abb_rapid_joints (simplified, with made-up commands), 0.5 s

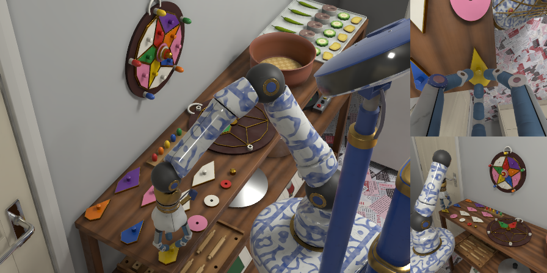R joints -7 31 54 112 -31 53 -73, 324 317 886, -1 0 -100, -86 50 1, 22, tips 0 -19 147, 16 9 146, -16 10 147. Torso joints 470. Base. Camera -392 997 2179, 48 -55 -68, -75 -66 0
MoveAbsJ [-6.8,30.9,54.3,112.4,-31.0,53.1,-72.9], v10, fine, tool0;
g_MoveTo 21.5;
Set_thumb [0.0,-18.7,146.7];
Set_index [16.0,9.1,146.1];
Set_middle [-16.4,9.9,146.6];
Set_torso [470.4];
Set_base [0.0,0.0,0.0];

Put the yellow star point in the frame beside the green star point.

MoveAbsJ [-9.1,33.4,51.5,113.7,-34.0,49.7,-70.6], v50, fine, tool0;
g_MoveTo 7.2;
Set_thumb [0.0,-10.5,146.8];
Set_index [9.5,5.2,147.0];
Set_middle [-9.4,5.2,146.7];
Set_base [-0.1,0.1,0.0];
